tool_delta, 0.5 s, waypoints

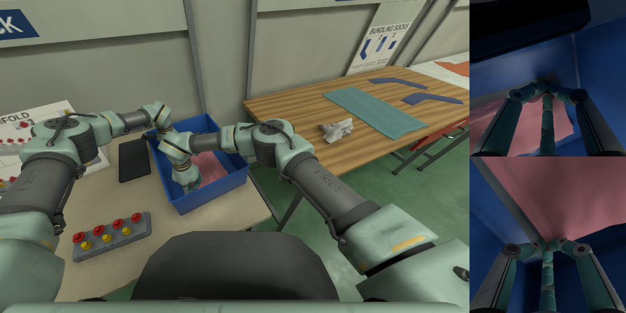R -172 576 341, 0 100 0, 87 0 -49, 3, tips 0 -11 145, 9 4 145, -6 3 146. L -298 576 558, -10 98 18, -69 -20 69, 2, tips 0 8 147, 8 -6 148, -9 -5 147. Base. Head 0 48. Camera 607, 0 75 66, 100 0 0

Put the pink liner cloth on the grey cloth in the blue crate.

R500500500500500500525t500486501i513508502m485509501 L500500500500500499524t500517499i514493499m487493500 B500499500
